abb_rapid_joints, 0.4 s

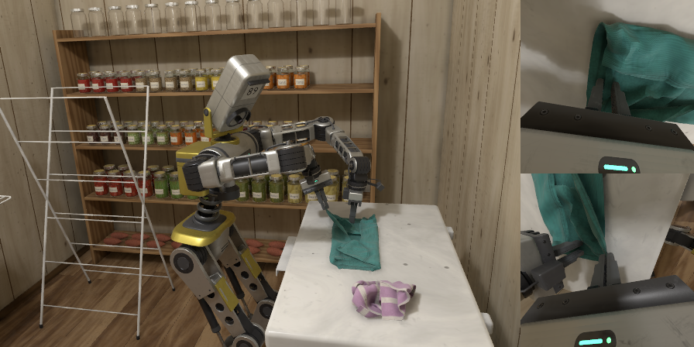R joints 102 -5 -101 99 -100 78 -8, 374 113 919, 34 5 -94, -86 -39 -33, 2. L joints 99 30 -112 87 -75 76 60, 469 142 867, -11 -1 -99, 14 -99 0, 16. Torso joints 368. Base. Camera 724 -1401 1535, -35 89 -30, 93 36 -4
T_ROB_R: MoveAbsJ [101.7,-4.7,-100.7,98.8,-100.3,78.4,-7.7], vmax, fine, tool0;
T_ROB_R: g_MoveTo 1.8;
T_ROB_L: MoveAbsJ [99.0,30.2,-112.2,87.1,-75.1,76.2,60.2], vmax, fine, tool0;
T_ROB_L: g_MoveTo 15.5;
Set_torso [367.8];
Set_base [0.0,0.0,0.0];

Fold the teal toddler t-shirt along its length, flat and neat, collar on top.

T_ROB_R: MoveAbsJ [101.7,-4.7,-100.7,98.8,-100.4,78.4,-7.6], vmax, fine, tool0;
T_ROB_L: MoveAbsJ [98.8,29.3,-112.0,86.5,-75.1,76.2,60.6], vmax, fine, tool0;
T_ROB_L: g_MoveTo 4.2;
Set_base [0.0,0.1,0.0];
